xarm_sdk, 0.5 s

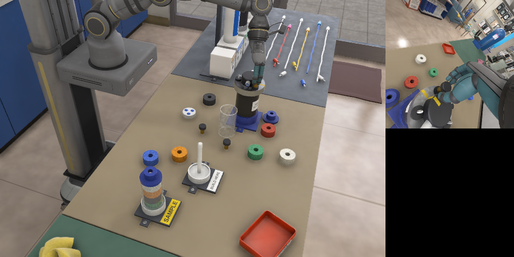R 632 -29 202, 0 0 -100, 22 -97 0, 32, tips 13 17 105, 17 62 105, 4 61 105. Base. Camera 777 -1001 830, -26 70 -66, 93 36 1
arm.set_servo_cartesian([631.7, -28.5, 202.1, -179.9, 0.0, 12.9])
arm.set_gripper_position(334)
arm.move_thumb(13.3, 17.1, 104.6)
arm.move_index(17.2, 61.7, 105.1)
arm.move_middle(3.6, 61.1, 105.1)
base.move(0.0, 0.0, 0.0)

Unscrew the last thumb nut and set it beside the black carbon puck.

arm.set_servo_cartesian([630.6, -27.1, 201.4, -179.9, 0.0, 8.4])
arm.set_gripper_position(332)
arm.move_thumb(13.0, 17.1, 104.6)
arm.move_index(17.1, 62.1, 105.0)
arm.move_middle(3.7, 61.1, 105.0)
base.move(0.0, 0.1, 0.0)
